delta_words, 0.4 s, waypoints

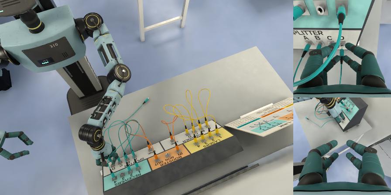R -490 777 126, 70 71 -10, -14 0 -99, 20, tips 19 -18 131, 19 18 131, -19 18 131, -19 -18 131. L -202 964 99, 16 92 -34, -93 2 -38, 13, tips 19 15 131, 19 -15 131, -19 -11 130, -19 9 129. Base. Camera 1075, -3 92 39, 100 3 0

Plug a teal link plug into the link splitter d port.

R right 0 tipaway 0 close 1t500501500i500499500m500500500r500500500 L right 4 down 11 near 11 tipaway 0 open 1t500500500i500500500m496504498r499496499 B500500500
